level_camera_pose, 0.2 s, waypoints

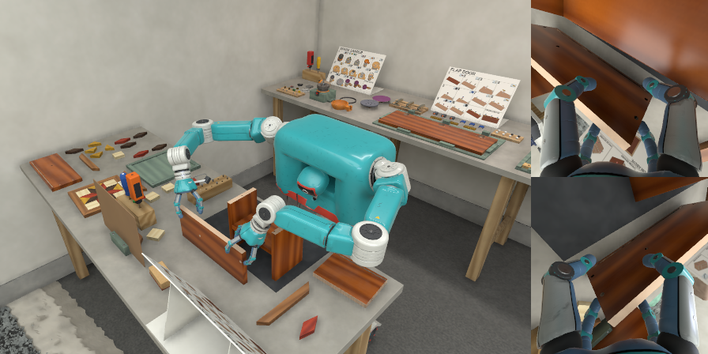R -297 850 1140, 16 87 -46, -47 -34 -81, 86, tips 0 -50 123, 49 0 124, 0 49 123, -47 0 124. L -92 851 932, -46 87 16, 82 35 46, 85, tips 0 49 123, 49 0 123, 0 -49 123, -47 0 123. Base. Camera 967, -1 52 85, 100 2 0
R426713535516587454453466419086t500500500i500500500m500500500r500500500 L477713483454587516582535546085t500500500i500500500m500500500r500500500 B500500500

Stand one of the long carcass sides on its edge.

R427713534518587454453466418085r512500499 L477713484454587518582535545085t500499500r512500500
